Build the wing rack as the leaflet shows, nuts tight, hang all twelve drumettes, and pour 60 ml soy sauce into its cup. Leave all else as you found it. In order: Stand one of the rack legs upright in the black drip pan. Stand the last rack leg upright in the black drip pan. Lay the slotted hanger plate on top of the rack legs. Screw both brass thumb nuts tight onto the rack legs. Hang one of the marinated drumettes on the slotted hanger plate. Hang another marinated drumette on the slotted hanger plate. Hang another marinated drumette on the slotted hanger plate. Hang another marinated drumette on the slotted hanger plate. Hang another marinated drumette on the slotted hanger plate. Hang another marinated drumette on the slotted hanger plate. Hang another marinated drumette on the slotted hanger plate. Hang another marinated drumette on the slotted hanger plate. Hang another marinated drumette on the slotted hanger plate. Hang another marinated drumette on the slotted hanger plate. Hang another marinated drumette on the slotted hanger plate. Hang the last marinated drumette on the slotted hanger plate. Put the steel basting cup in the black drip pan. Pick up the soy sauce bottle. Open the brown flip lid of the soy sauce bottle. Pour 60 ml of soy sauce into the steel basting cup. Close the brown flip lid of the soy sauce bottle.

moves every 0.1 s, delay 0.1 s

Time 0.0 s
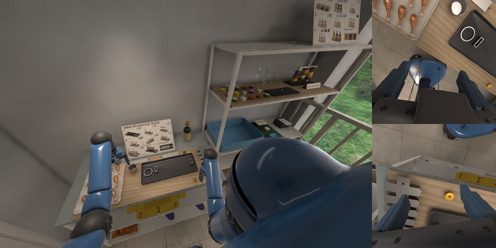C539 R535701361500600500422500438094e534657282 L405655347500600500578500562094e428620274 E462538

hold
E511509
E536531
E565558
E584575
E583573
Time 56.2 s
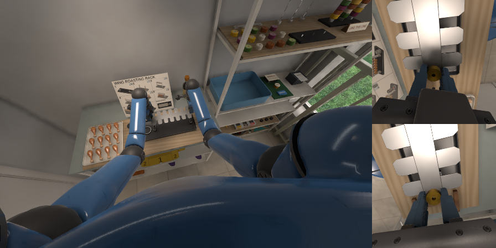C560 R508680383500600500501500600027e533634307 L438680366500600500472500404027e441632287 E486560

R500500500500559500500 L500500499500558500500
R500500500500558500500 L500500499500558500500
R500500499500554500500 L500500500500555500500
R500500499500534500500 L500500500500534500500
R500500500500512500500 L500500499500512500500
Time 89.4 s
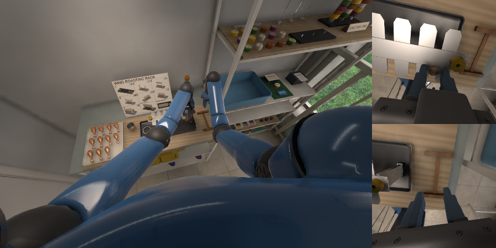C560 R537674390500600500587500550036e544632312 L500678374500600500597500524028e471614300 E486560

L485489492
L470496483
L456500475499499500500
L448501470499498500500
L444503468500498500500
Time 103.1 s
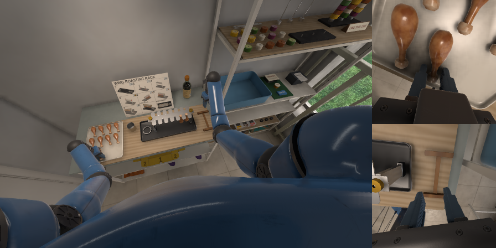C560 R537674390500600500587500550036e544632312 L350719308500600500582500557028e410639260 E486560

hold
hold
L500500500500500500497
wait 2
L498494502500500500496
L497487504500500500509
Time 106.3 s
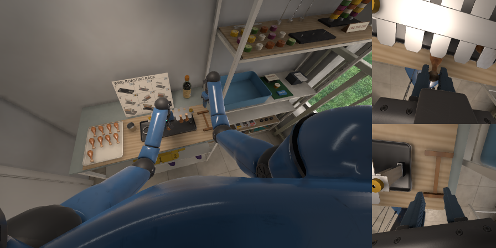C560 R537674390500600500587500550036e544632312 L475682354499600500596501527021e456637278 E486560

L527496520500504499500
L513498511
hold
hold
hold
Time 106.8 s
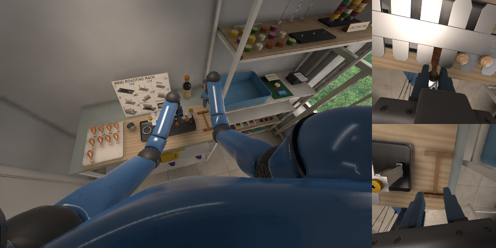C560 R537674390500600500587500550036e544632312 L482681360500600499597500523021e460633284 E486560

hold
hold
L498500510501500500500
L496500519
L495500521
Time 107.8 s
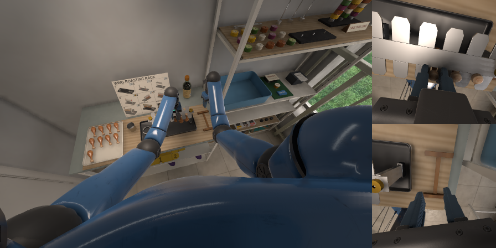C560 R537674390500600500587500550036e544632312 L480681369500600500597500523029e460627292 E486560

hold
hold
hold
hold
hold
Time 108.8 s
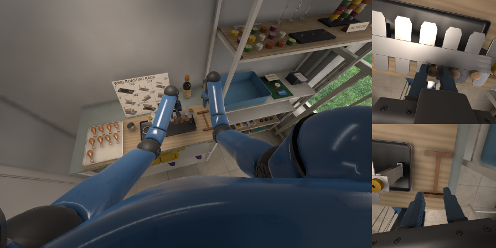C560 R537674390500600500587500550036e544632312 L480677369500600500597500523028e460626292 E486560

L478485493500498500500
L457490485500497500500
L444497479500496500500
L440502476500496500500
L439508475500496500500
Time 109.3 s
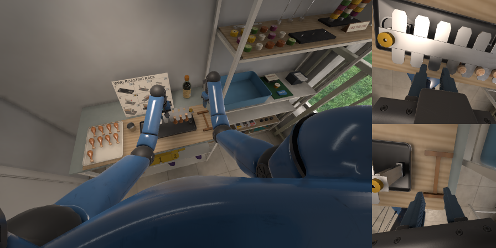C560 R537674390500600500587500550036e544632312 L458673361500600501596500529028e449634284 E486560

L440512475499496500500
L442515475499496501500
L443517475500496501500
L443519475500496501500
L442520475500496500500
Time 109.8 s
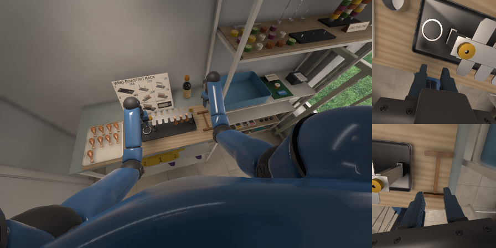C560 R537674390500600500587500550036e544632312 L425681347500600500593500536028e438642270 E486560

L442521475500496500500
L443521475500496501500
L443520475500496501500
L444520475499496501500
L444519475499496501500
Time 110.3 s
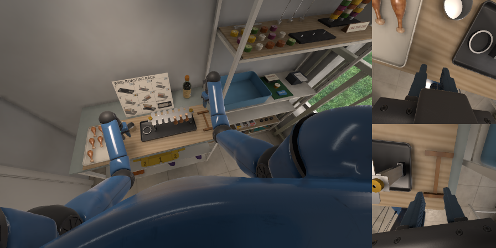C560 R537674390500600500587500550036e544632312 L394693334500600500590500543028e429644263 E486560

L443518475500496501500
L442517474500496500500
L442517474500496500500
L443516473500496501500
L443515471500496501500
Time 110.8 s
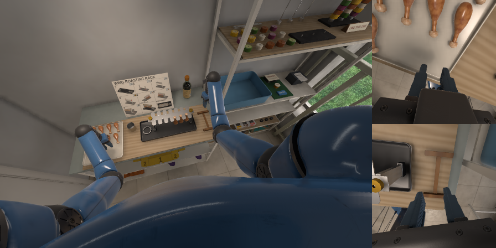C560 R537674390500600500587500550036e544632312 L362703319501600500587499550028e417641261 E486560

L443513470500497501500
L447512471500497501500
L458509476500497501500
L471506483500498501500
L485502491
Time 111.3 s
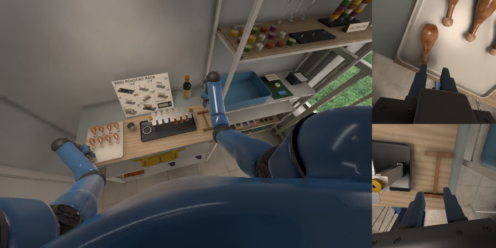C560 R538674390500600500587500550036e544632312 L338709305500600500584500554028e403635261 E486560

hold
hold
hold
L500500500
hold
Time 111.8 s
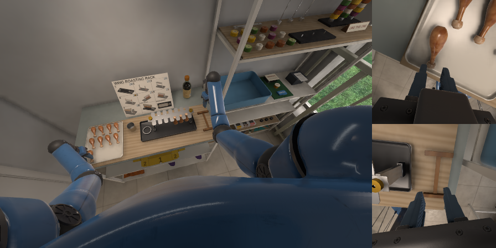C560 R537674390500600500587500550036e544632312 L336709304500600500584500554028e402635261 E486560

L499507500500501500500
L497519500500503500500
L496524499500503500500
L498521499
L499514500
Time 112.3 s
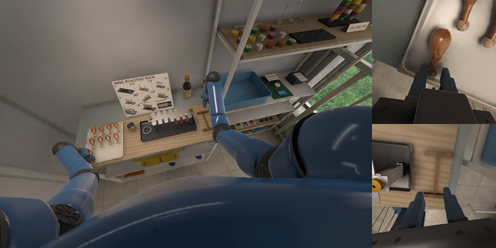C560 R537674390500600500587500550036e544632312 L335718304500600500586500552028e398632263 E486560

hold
L500500500
hold
L501500500500500500490
L500500500
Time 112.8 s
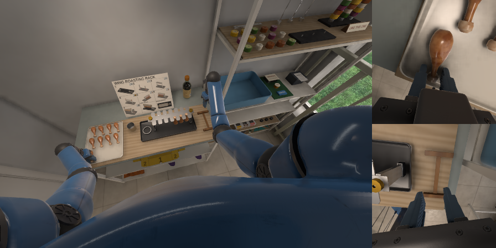C560 R537674390500600500587500550036e544632312 L335719304500600500586500552028e397631263 E486560

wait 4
L500499499500500500497
hold
L500500500
hold
hold
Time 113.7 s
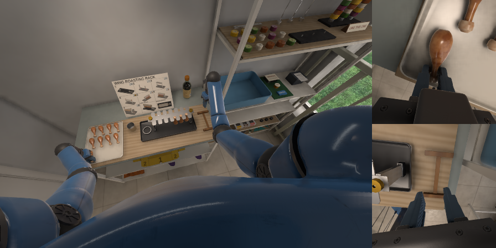C560 R537674390500600500587500550036e544632312 L335719304500600500586500552020e397631263 E486560

L499494502500500500496
L498487504500500500509
L496477508
L494468511
L492463512
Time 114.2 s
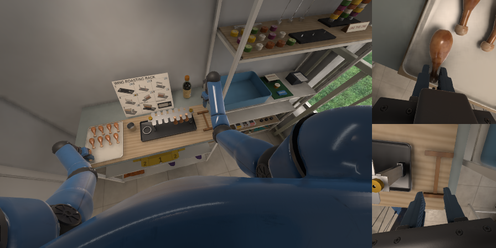C560 R537674390500600500587500550036e544632312 L334712307500600500586500552020e397631264 E486560

L496464513500501500500
L515468517500502500509
L536473521500503500500
L553482521500504499500
L562489520500504499500
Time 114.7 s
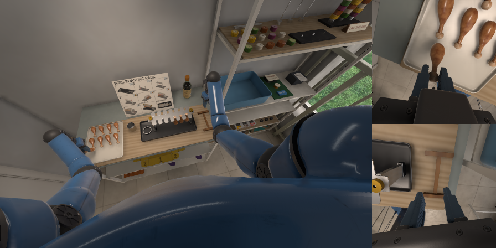C560 R538674390501600500587500550036e544632312 L342695316499600500587501549021e407636265 E486560

L566494517500504500500
L567498514500504500500
L567500512500503499500
L567501510500503499500
L567500510500504499500
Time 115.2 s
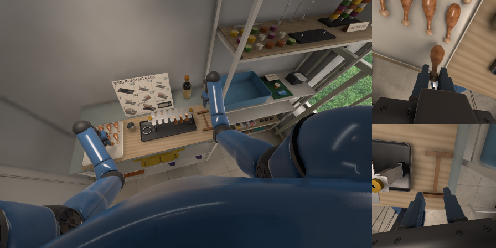C560 R537674390500600500587500550036e544632312 L378692325499600500590501543021e426644259 E486560

L568499511500504499500
L568497512500503499500
L567495513500503499500
L566494515500504499500
L565492517500504499500
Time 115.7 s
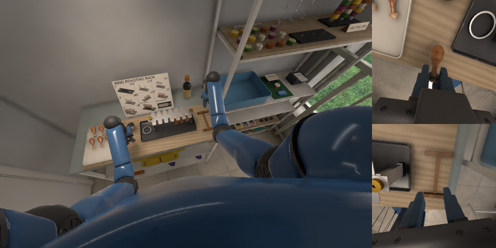C560 R537674390500600500587500550036e544632312 L414690331499600500593501536021e438647256 E486560

L564491520500504499500
L563490523500504499500
L562489526500504500500
L561488529501504500500
L560489532501504499500
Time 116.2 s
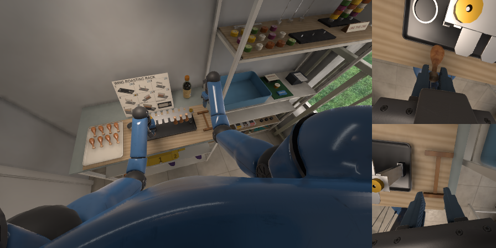C560 R537674390500600500587500550036e544632312 L448685343499600500596501529021e446643267 E486560

L556490533500504499500
L544492528500503499500
L530494520
L515497510
L504499502500501500500
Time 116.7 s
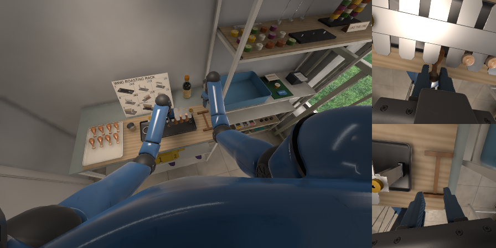C560 R537674390500600500587500550036e544632312 L472681357500600500597500524021e454636280 E486560

hold
hold
hold
hold
L498500511
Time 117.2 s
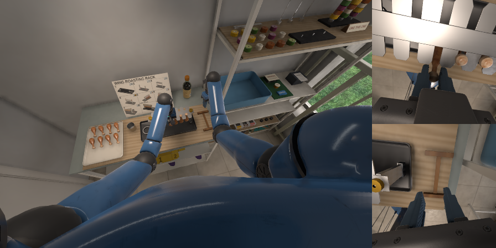C560 R537674390500600500587500550036e544632312 L472681357500600500597500523021e455636280 E486560

L496500521
L495501523
L495501519501500500510
L497500511501500500507
hold
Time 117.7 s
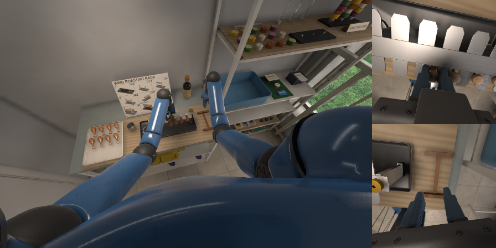C560 R537674390500600500587500550036e544632312 L470681367500600500597500523029e455630288 E486560

hold
hold
hold
hold
hold
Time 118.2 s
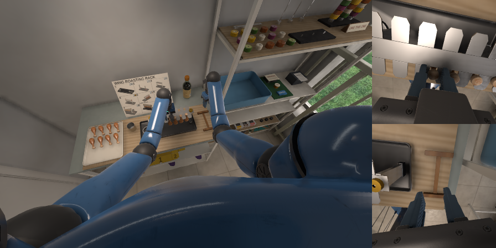C560 R537674390500600500587500550036e544632312 L470681367500600500597500523028e455630289 E486560

hold
hold
hold
hold
hold
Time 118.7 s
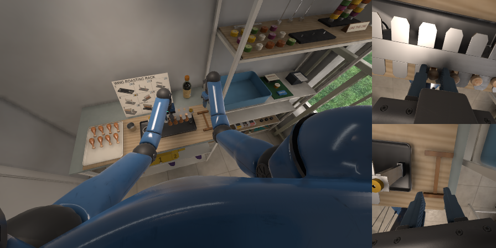C560 R537674390500600500587500550036e544632312 L470681367500600500597500523028e455630289 E486560

hold
hold
hold
hold
hold
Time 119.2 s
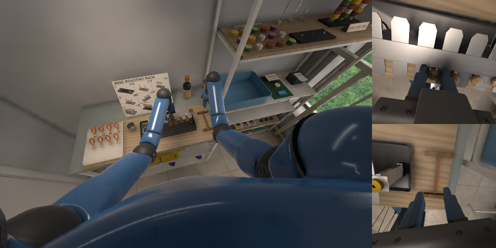C560 R537674390500600500587500550036e544632312 L470681367500600500597500523028e455630288 E486560

hold
L500494499
L500488499
L500484500
L497482498
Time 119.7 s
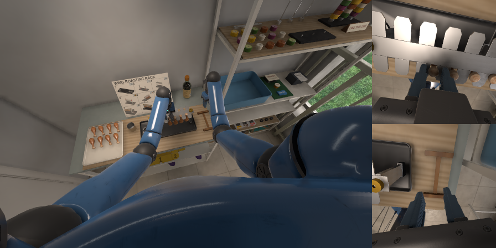C560 R537674390500600500587500550036e544632312 L470677367500600500597500523028e455630289 E486560

L478484491500498500500
L456489483500497500500
L442499477500496500500
L437508475500496500500
L437517475500496500500
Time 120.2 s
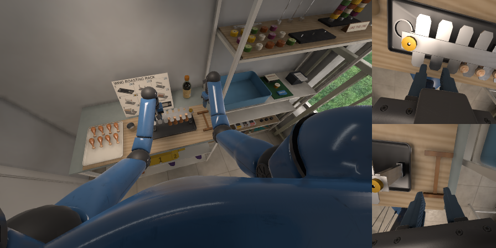C560 R537674390500600500587500550036e544632312 L447674358500600501596500529028e445637280 E486560

L439523477499496500500
L440527480499496500500
L441529483500496501500
L440530484500496501500
L439530486500496501500
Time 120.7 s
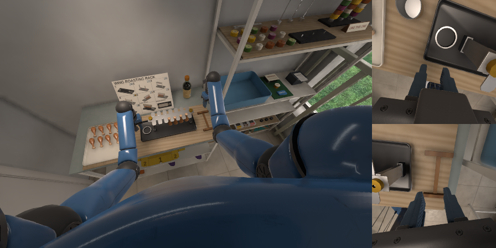C560 R537674390500600500587500550036e544632312 L413688347500600500593500536028e433641270 E486560

L438529488500496500500
L437528490500496500500
L437527490500495501500
L441527489500495501500
L455522489501496501500
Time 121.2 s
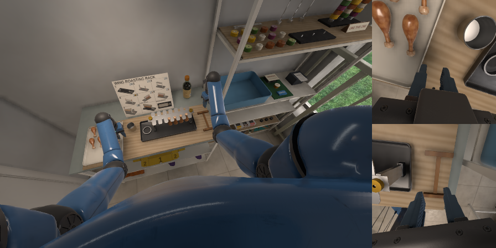C560 R537674390500600500587500550036e544632312 L380704341501600500590499544028e420637272 E486560

L469516491501497501500
L485508496
L496501499
hold
hold
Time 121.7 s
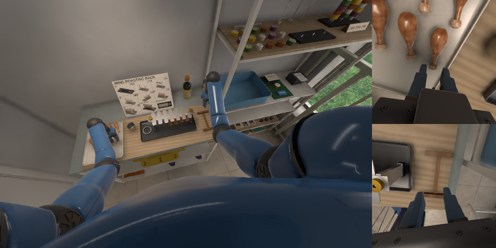C560 R537674390500600500587500550036e544632312 L371709338500600501589499546028e416636273 E486560

hold
hold
L500500501
L500500501
hold
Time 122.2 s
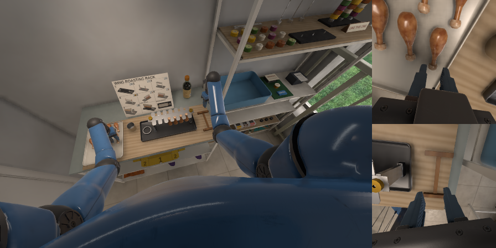C560 R537674390500600500587500550036e544632312 L371709339500600501589500546028e416636273 E486560

hold
L499512500
L498524500499500500500
L499525500
L500518500
L500510499
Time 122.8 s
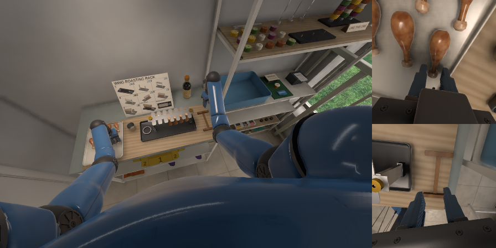C560 R538674390500600500587500550036e544632312 L371719338500600499589500546028e414633277 E486560

hold
hold
L500499500500500500490
hold
hold
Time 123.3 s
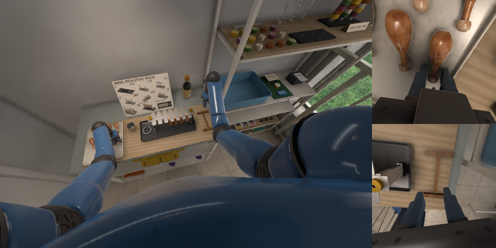C560 R537674390500600500587500550036e544632312 L371719339500600500589500546028e413632277 E486560

hold
hold
hold
hold
L501499499500500500497
hold
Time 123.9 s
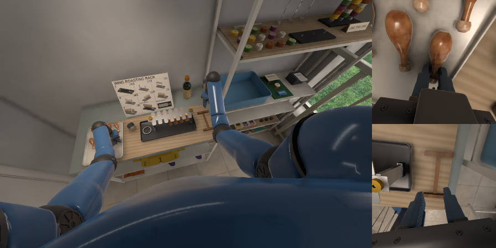C560 R537674390500600500587500550036e544632312 L371719339500600500589500546020e413633277 E486560

L500500500
hold
hold
L499494502501500500496
L498487504501500500509
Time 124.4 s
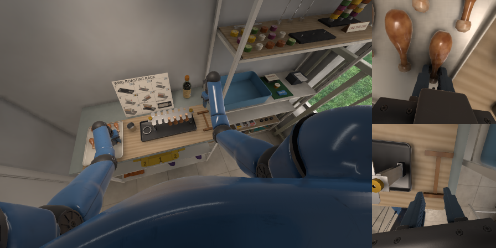C560 R537674390500600500587500550036e544632312 L371718339500600500589500546020e413633277 E486560

L496477508500500500500
L494468511
L493463513
L497464513
L517470512501501501500
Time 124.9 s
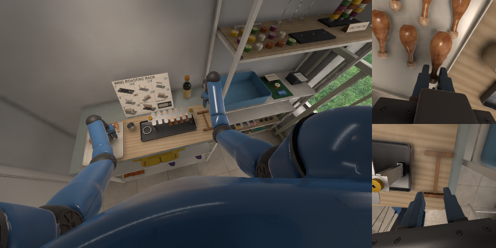C560 R537674390500600500587500550036e544632312 L368704344500600500589500546020e412631279 E486560

L539477510502502501500
L553480506503503501500
L559480503504504501509
L561482499504504501500
L560483497504504501500
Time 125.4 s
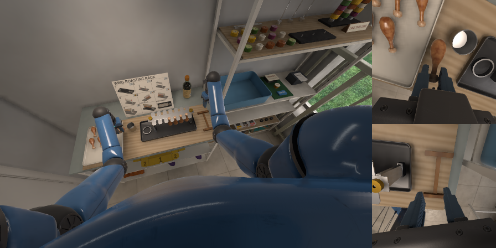C560 R537674390500600500587500550036e544632312 L392691348497600506591500541021e428640271 E486560

L560484496504504501500
L561485495504504501500
L561486495504504501500
L561487496504505501500
L562488499504505501500
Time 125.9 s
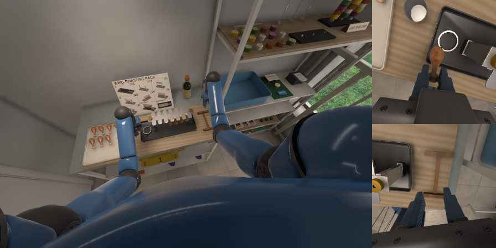C560 R537674390500600500587500550036e544632312 L425682346495599514594500534021e441646261 E486560

L562490504504505501500
L560493513505505501500
L556497520506505501500
L542501522504504501500
L527504518503503501500
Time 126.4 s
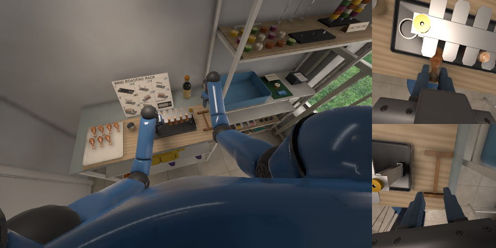C560 R537674390500600500587500550036e544632312 L457679351494597523597500526021e449645263 E486560

L513502511502502500500
hold
hold
L499500499
hold
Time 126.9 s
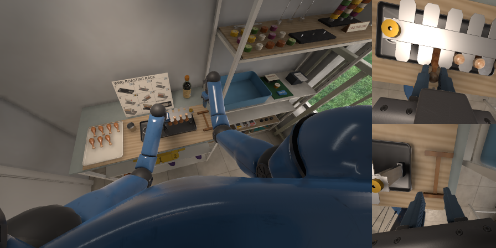C560 R537674390500600500587500550036e544632312 L462679355494597525597500523021e450644265 E486560

hold
L498501510
L496501520
L495501522
L495501519501500500510
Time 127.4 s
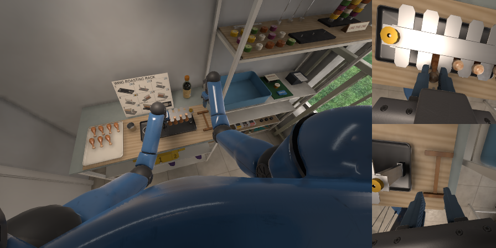C560 R537674390500600500587500550036e544632312 L461680361494597525597500524021e450642271 E486560

L497500511501500500507
L499499503500500500500
hold
hold
hold
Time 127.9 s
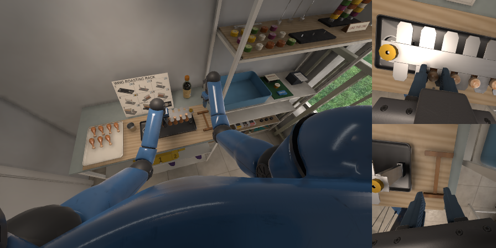C560 R537674390500600500587500550036e544632312 L459680365494597525597500524028e450640273 E486560

hold
hold
hold
hold
L501494499
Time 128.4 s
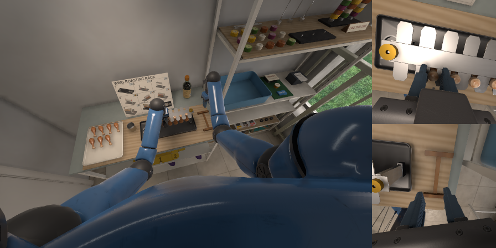C560 R537674390500600500587500550036e544632312 L459680365494597525597500524028e450640273 E486560

L501488498
L501484497
L497484495
L476486491501497500500
L453490486501494501500
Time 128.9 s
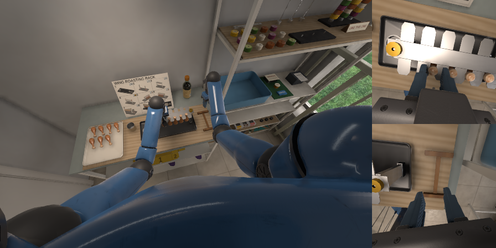C560 R537674390500600500587500550036e544632312 L458673363494597525597500524028e449641272 E486560

L439500483501493501500
L434510483502493501500
L434518483502493501500
L435522484501493501500
L436526484501493501500
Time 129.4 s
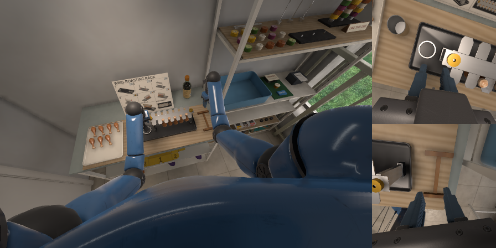C560 R538673390500600500587500550036e544632312 L421679354489596527593500538028e439645262 E486560

L437527485502494501500
L438528484501494501500
L437528484501494501500
L437528483502494501500
L437528483502494502500
